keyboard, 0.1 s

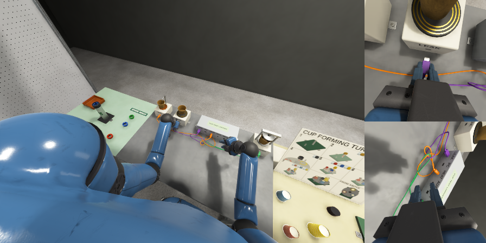R 261 698 378, -22 80 56, -36 -60 71, 26. L -49 772 576, 21 88 42, 90 0 -43, 17. Base. Camera 815, 0 78 63, 100 0 0

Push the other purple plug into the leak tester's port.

L> d2 f1 w4 x17
